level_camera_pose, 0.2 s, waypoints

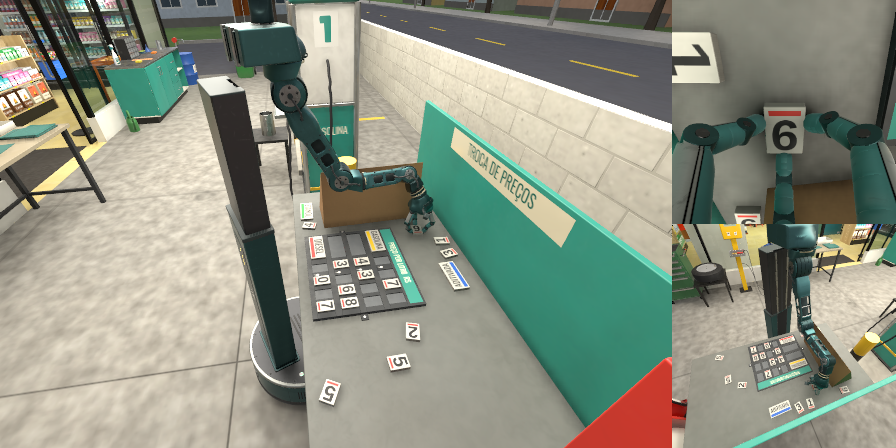R 319 805 1035, 0 100 0, -87 0 49, 43, tips 0 -30 152, 27 16 152, -25 14 152. Base. Camera 819, -1 60 80, 100 2 0
R580701509500600500413500549043t500500500i500500500m500500500 B500500500

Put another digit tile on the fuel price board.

R580696509500600500413500549028t500506498i493496498m507497498
